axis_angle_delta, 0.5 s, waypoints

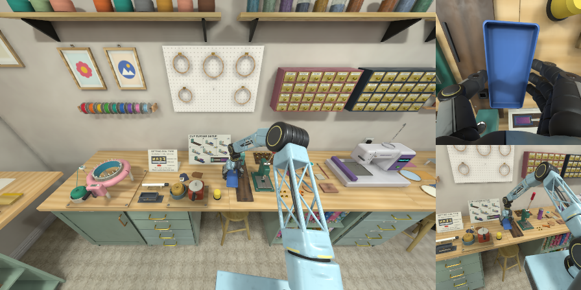R 825 191 87, 1 2 -100, -4 100 2, 81, tips 0 -53 176, 30 52 178, 0 51 178, -30 51 178. Base. Camera 27 214 966, 80 9 -59, 12 -99 0

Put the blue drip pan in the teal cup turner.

position: -4.9 -9.1 -2.2; rotation: -0.12 0.22 0.97 4.4; gripper: 6.6; thumb: 0.0 2.7 -0.4; index: 0.0 -1.6 -0.1; middle: 0.0 -1.6 -0.1; ring: 0.0 -1.6 -0.1
base: 0.0 0.0 0.0
